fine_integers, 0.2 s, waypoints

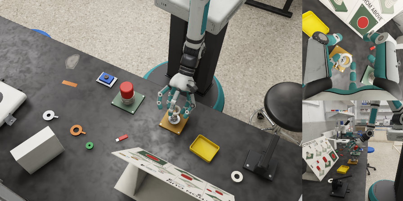R 499 239 141, 70 16 -70, 0 -98 -22, 88, tips 0 -54 146, 51 -17 147, 32 44 146, -27 39 148, -44 -15 148. Base. Camera 1033 536 1153, -43 -33 -84, -60 80 -1
49864,23882,14096,-27189,1265,-11026,8776,0,-5431,14650,5134,-1656,14654,3192,4356,14641,-2692,3893,14766,-4402,-1545,14789,0,0,0

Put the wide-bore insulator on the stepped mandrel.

49826,23823,13158,-27189,1237,-11106,8567,0,-5449,14651,5204,-1639,14657,3144,4425,14645,-2749,3492,14729,-4127,-1154,14729,4,7,-1
